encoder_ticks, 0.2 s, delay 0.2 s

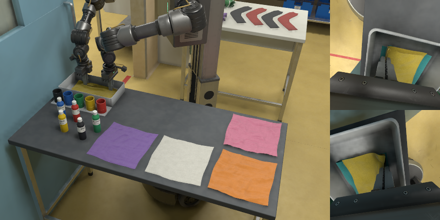R joints 81 8 -127 70 -51 4 13, 557 -142 30, 0 0 -100, -60 -80 0, 2. L joints 75 -11 -118 77 -63 -9 142, 425 -46 29, 0 0 -100, 60 80 0, 3. Torso joints 868. Base. Camera 621 1632 1142, -24 -76 -61, -96 29 1
2975,2140,603,2847,1466,2091,2196,2,2899,1922,710,2919,1333,1944,3668,3,868,0,0,2048

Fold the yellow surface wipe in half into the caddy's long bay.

2974,2138,603,2840,1463,2100,2192,16,2898,1922,712,2919,1331,1943,3673,16,868,0,0,2048
